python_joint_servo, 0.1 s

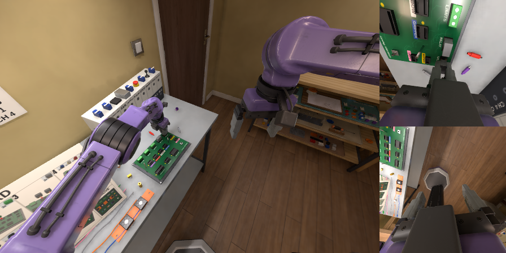R joints 163 44 45 117 -10 -104 83, 380 -186 1241, 0 0 -100, 0 -100 0, 94. L joints 100 -20 -20 45 51 -58 158, 679 117 912, 16 -11 -98, 56 83 0, 14. Torso joints 829. Base. Camera 128 -4 1544, 68 -3 -74, -5 -100 0
right.servo_j([2.849, 0.773, 0.794, 2.047, -0.176, -1.811, 1.454])
right.gripper.move(0.094)
left.servo_j([1.749, -0.347, -0.354, 0.779, 0.891, -1.016, 2.755])
left.gripper.move(0.014)
torso.move(0.829)
base.move(0.000, 0.000, 0.000)

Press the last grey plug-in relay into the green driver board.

right.servo_j([2.839, 0.766, 0.795, 2.037, -0.177, -1.809, 1.449])
left.servo_j([1.701, -0.334, -0.364, 0.724, 0.881, -1.025, 2.773])
left.gripper.move(0.000)
